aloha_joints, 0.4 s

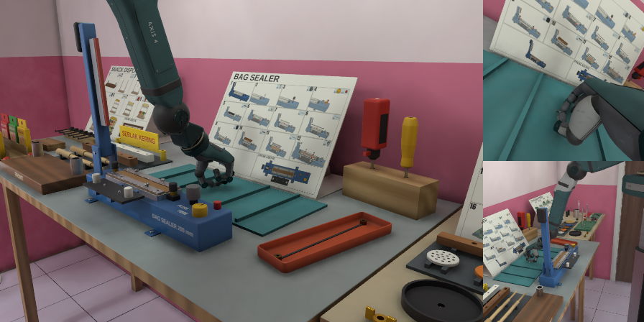R joints 50 98 64 -23 20, 466 -449 808, 21 6 -98, 41 -91 3, 0, tips 17 36 106, 19 55 108, 7 44 68. Torso joints 934. Base. Camera -499 -459 1138, 96 -5 -26, -6 -100 -1
[0.877, 1.716, 1.120, -0.404, 0.343, 0.00, 0.017, 0.036, 0.106, 0.019, 0.055, 0.108, 0.007, 0.044, 0.068, 0.934, 0.000, 0.000, 0.000]

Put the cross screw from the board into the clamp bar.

[0.876, 1.674, 1.172, -0.414, 0.344, 0.00, 0.017, 0.038, 0.105, 0.019, 0.054, 0.107, 0.007, 0.044, 0.068, 0.934, 0.000, 0.000, 0.000]
